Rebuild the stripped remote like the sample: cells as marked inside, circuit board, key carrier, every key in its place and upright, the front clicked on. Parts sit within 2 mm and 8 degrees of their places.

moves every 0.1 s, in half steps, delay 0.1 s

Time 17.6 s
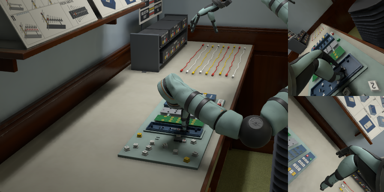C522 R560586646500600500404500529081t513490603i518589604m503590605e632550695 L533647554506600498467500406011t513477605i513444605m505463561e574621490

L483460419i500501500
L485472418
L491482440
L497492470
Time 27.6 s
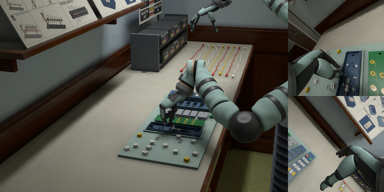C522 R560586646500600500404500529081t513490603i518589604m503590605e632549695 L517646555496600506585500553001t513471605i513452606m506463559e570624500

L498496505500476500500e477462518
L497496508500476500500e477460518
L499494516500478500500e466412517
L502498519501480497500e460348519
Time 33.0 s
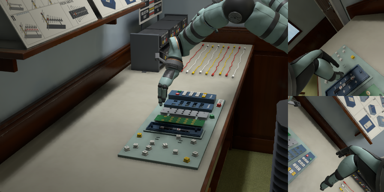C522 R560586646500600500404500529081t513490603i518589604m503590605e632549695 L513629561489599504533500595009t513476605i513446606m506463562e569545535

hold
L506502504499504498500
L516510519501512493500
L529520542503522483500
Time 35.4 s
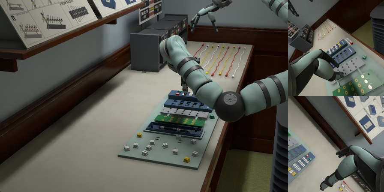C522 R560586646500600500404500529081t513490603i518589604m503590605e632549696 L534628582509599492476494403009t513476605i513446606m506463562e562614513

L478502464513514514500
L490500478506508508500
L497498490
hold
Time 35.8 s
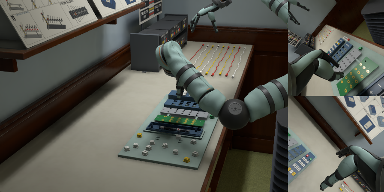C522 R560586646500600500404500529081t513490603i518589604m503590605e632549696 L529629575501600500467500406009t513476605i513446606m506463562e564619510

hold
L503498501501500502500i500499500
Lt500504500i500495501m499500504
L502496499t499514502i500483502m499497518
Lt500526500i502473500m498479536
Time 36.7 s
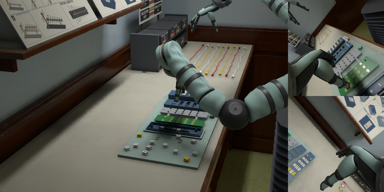C522 R560586646500600500404500529081t513490603i518589604m503590605e632549695 L529629575500600500467500406078t513507604i517413605m503422605e565619509

hold
Lm500495500
hold
L502502499t500491501i500504501m500504500
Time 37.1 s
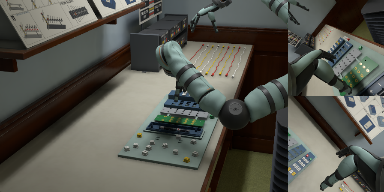C522 R560586646500600500404500529081t513490603i518589604m503590605e632549695 L529629575500600500467500406081t512511603i518410604m503411605e565619509

L504514498502500499500t500486501i500509501m500510499
L504530498t500485501i500512501m500511500
L502548499502500499500t500493500i500512500m500512500
L503552501t500496500i500505500m500505500
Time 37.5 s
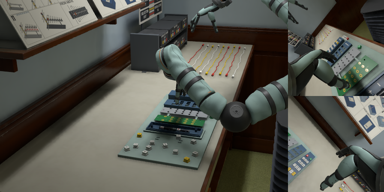C522 R560586646500600500404500529081t513490603i518589604m503590605e632549696 L529634575500600501467501406064t513497604i518421605m503420605e567624509

L503544501i500504500m500505500e513532514
L502528499e511524513
L504512498
hold
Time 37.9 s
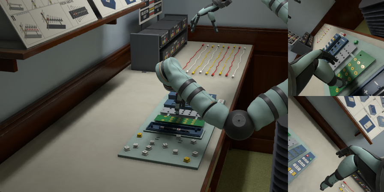C522 R560586646500600500404500529081t513490603i518589604m503590605e632549695 L529643575501600502467502406056t513495604i518426605m503426605e569628511

hold
L502528504
L503558505
L502548504
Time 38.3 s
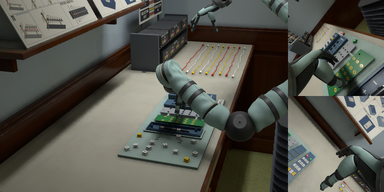C522 R560586646500600500404500529081t513490603i518589604m503590605e632549695 L529648576501600502467502406056t513495604i518427605m503427605e571632512

L503522501
L502506499
L502498499
hold
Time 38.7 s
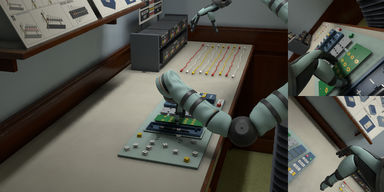C522 R560586646500600500404500529081t513490603i518589604m503590605e632549695 L529653576501600502467502406056t513495604i518427605m503427605e572634512

hold
Lt500494500i500505500m500505500
L502496499500502500500
Li500505500m500505500
Lt500499500i500500499m501500500
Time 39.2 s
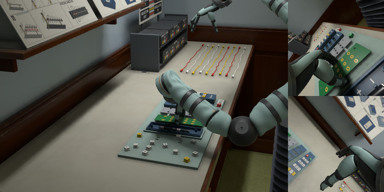C522 R560586646500600500404500529081t513490603i518589604m503590605e632549695 L529653576501600502466502406049t513492604i518430605m503430605e572634512

Lt500496500i500502500m500501500
hold
L502488499
L502470499
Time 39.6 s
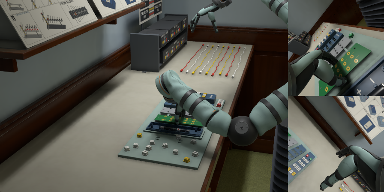C522 R560586646500600500404500529081t513490603i518589604m503590605e632549695 L529653576501600502466502406049t513491604i518430605m503430605e572634512

L499458489
L493458472
L486468453e494480478
L480484436e500486473
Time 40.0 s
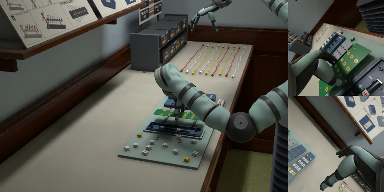C522 R560586646500600500404500529081t513490603i518589604m503590605e632549696 L527645570500600502466502406049t513491604i518430605m503430605e570629508

L480494432e502488472
L483496442
L489496463
L498496486
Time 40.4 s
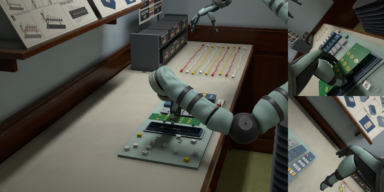C522 R560586646500600500404500529081t513490603i518589604m503590605e632549695 L523644558501600502466502406049t513491604i518430605m503430605e571627503

hold
hold
hold
L502514499
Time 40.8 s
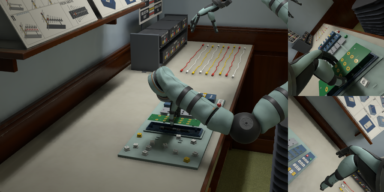C522 R560586646500600500404500529081t513490603i518589604m503590605e632549696 L523644558501600502466502406049t513491604i518430605m503430605e571626502

L502528499
L502524499
L503512501
L503506501
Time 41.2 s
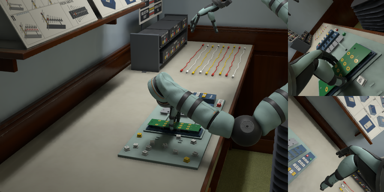C522 R560586646500600500404500529081t513490603i518589604m503590605e632549695 L523649557501600502466502406049t513491604i518430605m503430605e572629502

L503506501
hold
L502498499
hold
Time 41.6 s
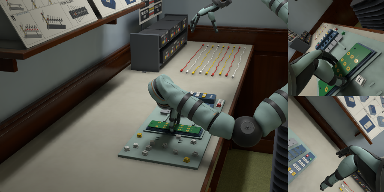C522 R560586646500600500404500529081t513490603i518589604m503590605e632549695 L523651558501600502466502406049t513491604i518430605m503430605e572630503

hold
Lt500497500
L503498501t500499500i500501500m500501500
Lt500501500i500499500m500499500
Lt500502500i500498500m500498500
L502496499t500502500i500497500m500497500
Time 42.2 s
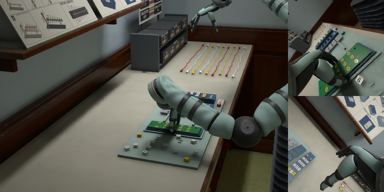C522 R560586646500600500404500529081t513490603i518589604m503590605e632549695 L523651558501600502466502406050t512492604i518430605m503430606e572630503

L502494499t500503500i500497500m500497500
L502488499
L503482501
L503470501
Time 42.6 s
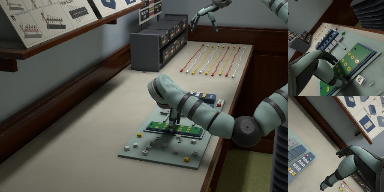C522 R560586646500600500404500529081t513490603i518589604m503590605e632549695 L523650557501600502466502406055t512494604i518427605m503427605e572629503

L505460506
L516464537
L528478571500498500500e488506539
L534488594e489516556
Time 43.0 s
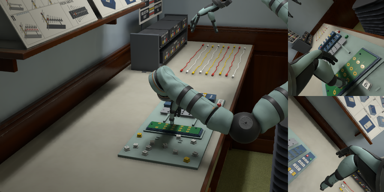C522 R560586646500600500404500529081t513490603i518589604m503590605e632549695 L524644561501600501466502406056t512495604i518427605m503426605e570626503

L536496602e490516562
L534498599e493512563
L534498588e496510560
L527496565e498506547
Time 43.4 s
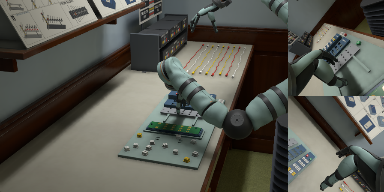C522 R560586646500600500404500529081t513490603i518589604m503590605e632550695 L531643582501600501467501406056t512495604i518427605m503426605e568629515

L518498542e499506534
L510498522
hold
hold
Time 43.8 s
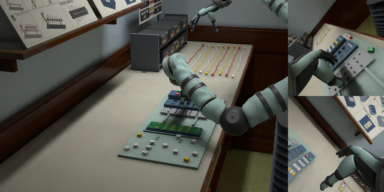C522 R560586646500600500404500529081t513490603i518589604m503590605e632550695 L536643593501600501467501406056t512495604i518427605m503426605e568630522

L501496497
hold
hold
L502530499
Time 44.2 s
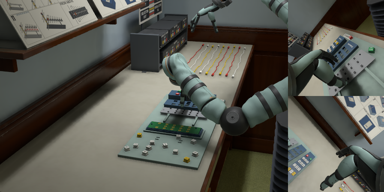C522 R560586646500600500404500529081t513490603i518589604m503590605e632550695 L535643593501600501467502406056t512495604i518427605m503426605e568630522

L500556500
L502546499
L502522499
L502506499
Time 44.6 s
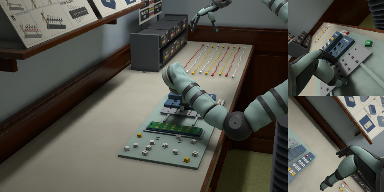C522 R560586646500600500404500529081t513490603i518589604m503590605e632550695 L535653593501600501467502406056t512495604i518427605m503426605e572635523

hold
hold
L502498499t500494500i500504500m500505500
hold
Li500505500m500505500
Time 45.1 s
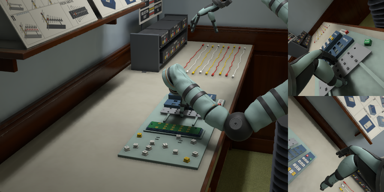C522 R560586646500600500404500529081t513490603i518589604m503590605e632550695 L535653593501600501467502406055t512494604i518427605m503427606e572635523

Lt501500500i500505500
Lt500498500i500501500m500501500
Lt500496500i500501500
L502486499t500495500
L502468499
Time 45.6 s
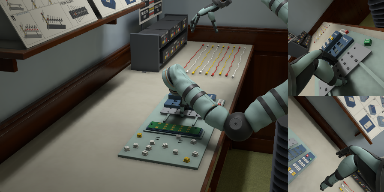C522 R560586646500600500404500529081t513490603i518589604m503590605e632550695 L535653593501600501467502406049t513492604i518431605m503431606e572636523

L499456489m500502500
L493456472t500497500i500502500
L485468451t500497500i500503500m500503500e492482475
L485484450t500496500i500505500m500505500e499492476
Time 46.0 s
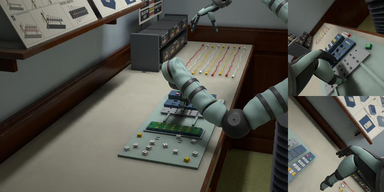C522 R560586646500600500404500529081t513490603i518589604m503590605e632550696 L534645589500600501467501406043t513488604i518432606m503432606e569630518

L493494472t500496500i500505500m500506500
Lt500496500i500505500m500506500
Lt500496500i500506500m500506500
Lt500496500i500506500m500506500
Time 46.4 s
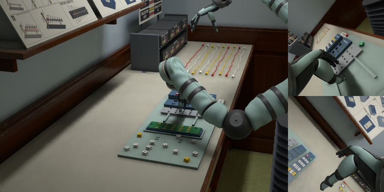C522 R560586646500600500404500529081t513490603i518589604m503590605e632550696 L532644584501600502467502406034t513484605i518437606m503438606e569630516

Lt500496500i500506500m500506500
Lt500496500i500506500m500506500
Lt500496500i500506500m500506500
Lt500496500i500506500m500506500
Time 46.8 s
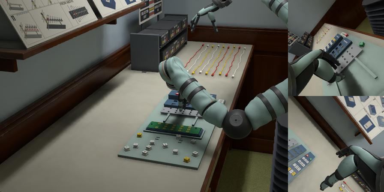C522 R560586646500600500404500529081t513490603i518589604m503590605e632549695 L532644584501600501467502406023t513479605i518444606m503445606e569630516

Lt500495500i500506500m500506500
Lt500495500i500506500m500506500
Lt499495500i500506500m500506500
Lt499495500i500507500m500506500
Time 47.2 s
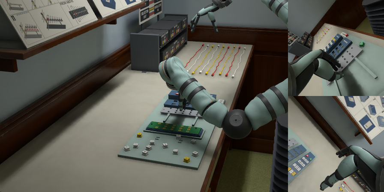C522 R560586646500600500404500529081t513490603i518589604m503590605e632549695 L532644584501600501467502406011t513474605i518451606m503452606e569630516

Lt500498500i500503500m500501500
L504496505t500505500i500490499m500489499
L508496512t500511500i500481501m500483500
L508496516t500516500i500479500m500480500
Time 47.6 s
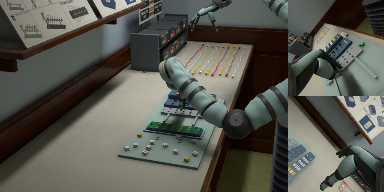C522 R560586646500600500404500529081t513490603i518589604m503590605e632549695 L532644585501600501467502406009t513473605i518452606m503451605e569630517

L509494518500498500500t500518500i500480500m500481500
L509494518t500515500i500487499m500486500
L509496518m500491499
L508496516501498502500
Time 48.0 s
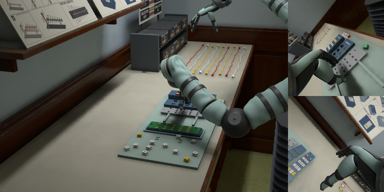C522 R560586646500600500404500529081t513490603i518589604m503590605e632549695 L534643588501600501468502405047t513490605i518430606m503431606e569630519

L508496516
L510496515
L508494516
L505496511
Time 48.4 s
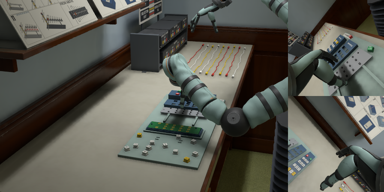C522 R560586646500600500404500529081t513490603i518589604m503590605e632549695 L535643592500600502469502405055t512495605i518427606m503427605e569630521

hold
hold
L501526497500498500500
L500554496
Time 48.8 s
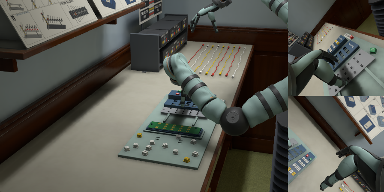C522 R560586646500600500404500529081t513490603i518589604m503590605e632549695 L536643594500600502469502405056t512495605i518427606m503427605e568630522

L503542496e518528509
L504516498500500500500
L501504497
L500498496
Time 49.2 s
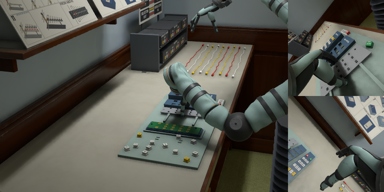C522 R560586646500600500404500529081t513490603i518589604m503590605e632549695 L536652593501600502469502405056t513495605i518427606m503427605e572636523

L501500497
L502504499
hold
hold
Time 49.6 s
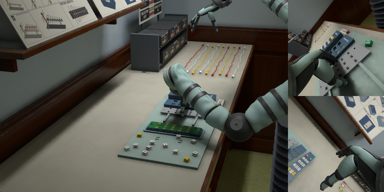C522 R560586646500600500404500529081t513490603i518589604m503590605e632550696 L535653593501600502469502405056t513495605i518427606m503427605e572636523

hold
Lt500496500i500504500m500505501
hold
Li500504500m500505500
Lt500497500i500505500m500505500
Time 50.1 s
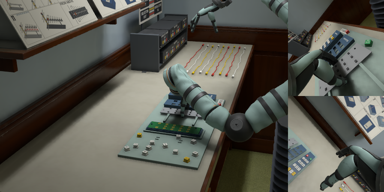C522 R560586646500600500404500529081t513490603i518589604m503590605e632550695 L535653593501600501469502405050t513492605i518430606m503430606e572636523

Lt500501500m500501500
Lt500499500i500501500
Lt500496500
Lm500502500
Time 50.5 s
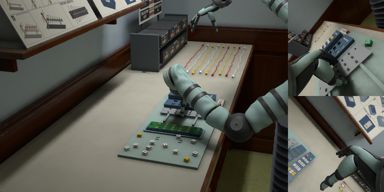C522 R560586646500600500404500529081t513490603i518589604m503590605e632550695 L535653593501600501469502405050t513494605i518432606m503431606e572636523

hold
Li500502500m500502499
L502496499
L502492499
L502482499
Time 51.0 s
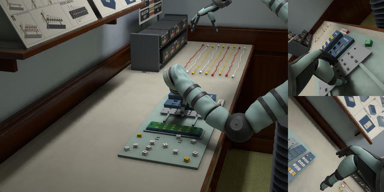C522 R560586646500600500404500529081t513490603i518589604m503590605e632550695 L535653593501600501469502405049t513493605i518432606m503432605e572636523

L502466499
L499458489
L492460470
L485470450500502500500
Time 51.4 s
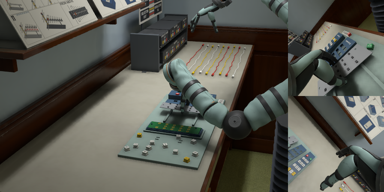C522 R560586646500600500404500529081t513490603i518589604m503590605e632550695 L535646591500600501470502405049t513493605i518432606m503432605e569632520

L480484432
L477494425e503494461
L476496423e505494464
L477498425500502500500e503490465
